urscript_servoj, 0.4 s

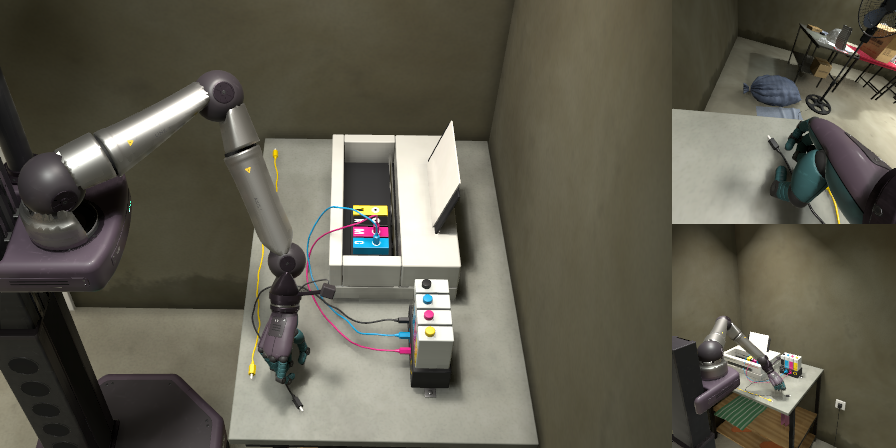R joints -36 83 -43 97 17 25 128, 491 -132 50, 28 -14 -95, -46 -89 0, 14, tips 17 26 106, 17 68 107, 7 44 74, -10 40 66, -21 39 59. Torso joints 844. Base. Camera 563 -1030 1448, 1 69 -73, 100 -1 0
servoj([-0.6213, 1.4533, -0.7518, 1.6905, 0.2977, 0.4307, 2.2265])
rq_move(217)
set_thumb([0.017, 0.026, 0.106])
set_index([0.017, 0.068, 0.107])
set_middle([0.007, 0.044, 0.074])
set_ring([-0.010, 0.040, 0.066])
set_little([-0.021, 0.039, 0.059])
set_torso([0.844])
set_base([0.000, 0.000, 0.0000])

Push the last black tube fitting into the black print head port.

servoj([-0.5359, 1.5055, -0.7703, 1.5048, 0.4316, 0.8367, 2.4691])
rq_move(218)
set_base([0.000, 0.000, -0.0004])
